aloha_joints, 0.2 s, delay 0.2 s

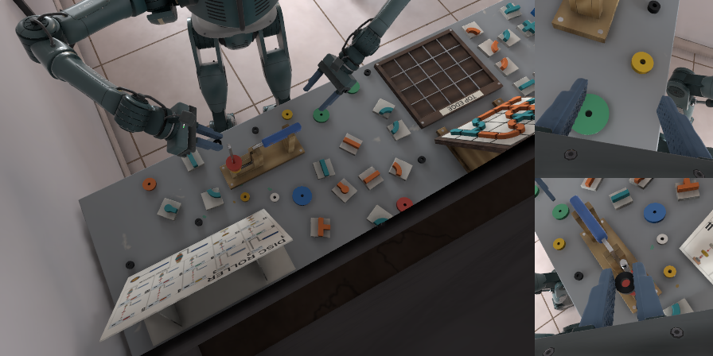R joints 114 51 -109 95 -43 57 -49, 507 -130 223, 12 69 -72, 99 -17 0, 19. L joints 117 81 -136 134 -77 32 -33, 348 178 69, 23 -67 -70, -94 -33 0, 73. Torso joints 294. Base. Camera 897 -70 981, -34 5 -94, 21 98 -2
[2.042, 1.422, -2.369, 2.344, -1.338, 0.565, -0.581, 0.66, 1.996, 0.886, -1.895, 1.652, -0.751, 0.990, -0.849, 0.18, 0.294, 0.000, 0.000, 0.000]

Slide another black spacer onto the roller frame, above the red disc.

[1.869, 1.669, -2.150, 2.140, -0.975, 1.017, -1.312, 0.66, 1.993, 0.887, -1.896, 1.653, -0.752, 0.987, -0.852, 0.09, 0.296, 0.000, 0.000, 0.000]
